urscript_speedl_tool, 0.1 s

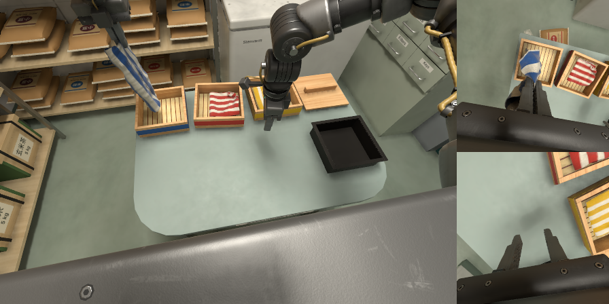R 125 534 414, 1 100 0, 8 0 100, 40. L -291 352 540, -2 99 15, 98 0 18, 3. Camera 686, 0 87 49, 100 0 0

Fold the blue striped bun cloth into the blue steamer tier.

speedl(in_tool([0.000, 0.000, 0.000, 0.00, 0.00, 0.00]), a=5) # right
rq_move(162) # right
speedl(in_tool([0.000, 0.000, 0.000, 0.00, 0.00, 0.00]), a=5) # left
rq_move(255) # left
